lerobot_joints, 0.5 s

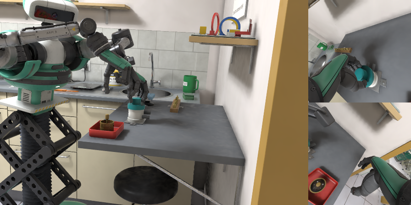R joints 119 72 -96 106 88 -67 22, 534 -286 180, 0 1 -100, 97 26 1, 70, tips 15 4 124, 24 89 126, 6 89 125, -10 40 66, -22 39 59. L joints 115 7 -104 89 80 -103 129, 501 -15 99, 1 -1 -100, -62 -78 0, 44, tips 16 -17 124, 21 -76 125, 4 -76 126, -12 -77 122, -28 -78 109. Torso joints 243. Base. Camera 893 -1155 348, -26 94 -21, 96 28 6
{"right_j1.pos": 118.8, "right_j2.pos": 71.9, "right_j3.pos": -96.2, "right_j4.pos": 106.4, "right_j5.pos": 87.6, "right_j6.pos": -66.6, "right_j7.pos": 21.9, "right_grip.pos": 73, "right_thumb_x.pos": 14.8, "right_thumb_y.pos": 4.4, "right_thumb_z.pos": 124.2, "right_index_x.pos": 23.9, "right_index_y.pos": 89.1, "right_index_z.pos": 125.7, "right_middle_x.pos": 6.1, "right_middle_y.pos": 89.2, "right_middle_z.pos": 125.0, "right_ring_x.pos": -9.6, "right_ring_y.pos": 40.1, "right_ring_z.pos": 65.9, "right_little_x.pos": -21.6, "right_little_y.pos": 38.8, "right_little_z.pos": 59.2, "left_j1.pos": 115.3, "left_j2.pos": 6.6, "left_j3.pos": -103.9, "left_j4.pos": 88.5, "left_j5.pos": 79.7, "left_j6.pos": -102.6, "left_j7.pos": 129.1, "left_grip.pos": 46, "left_thumb_x.pos": 15.6, "left_thumb_y.pos": -17.2, "left_thumb_z.pos": 124.4, "left_index_x.pos": 20.8, "left_index_y.pos": -76.0, "left_index_z.pos": 125.3, "left_middle_x.pos": 3.6, "left_middle_y.pos": -76.4, "left_middle_z.pos": 125.7, "left_ring_x.pos": -12.3, "left_ring_y.pos": -76.6, "left_ring_z.pos": 121.8, "left_little_x.pos": -27.7, "left_little_y.pos": -78.3, "left_little_z.pos": 108.8, "t1.pos": 243.2, "forward.pos": 0.0, "left.pos": 0.0, "turn_left.pos": 0.0}

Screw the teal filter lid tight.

{"right_j1.pos": 119.2, "right_j2.pos": 71.9, "right_j3.pos": -95.9, "right_j4.pos": 106.4, "right_j5.pos": 87.9, "right_j6.pos": -67.1, "right_j7.pos": 21.9, "right_grip.pos": 73, "right_thumb_x.pos": 15.2, "right_thumb_y.pos": 4.7, "right_thumb_z.pos": 124.1, "right_index_x.pos": 23.8, "right_index_y.pos": 89.3, "right_index_z.pos": 125.7, "right_middle_x.pos": 6.0, "right_middle_y.pos": 89.4, "right_middle_z.pos": 125.1, "right_ring_x.pos": -9.6, "right_ring_y.pos": 40.1, "right_ring_z.pos": 66.0, "right_little_x.pos": -21.0, "right_little_y.pos": 38.8, "right_little_z.pos": 58.4, "left_j1.pos": 112.4, "left_j2.pos": -2.6, "left_j3.pos": -103.1, "left_j4.pos": 69.5, "left_j5.pos": 91.1, "left_j6.pos": -115.3, "left_j7.pos": 149.9, "left_grip.pos": 34, "left_thumb_x.pos": 14.6, "left_thumb_y.pos": -23.2, "left_thumb_z.pos": 124.4, "left_index_x.pos": 20.8, "left_index_y.pos": -71.0, "left_index_z.pos": 125.3, "left_middle_x.pos": 3.6, "left_middle_y.pos": -70.4, "left_middle_z.pos": 125.7, "left_ring_x.pos": -12.3, "left_ring_y.pos": -71.6, "left_ring_z.pos": 121.8, "left_little_x.pos": -27.7, "left_little_y.pos": -72.3, "left_little_z.pos": 108.8, "t1.pos": 240.2, "forward.pos": 0.1, "left.pos": 0.1, "turn_left.pos": 0.0}
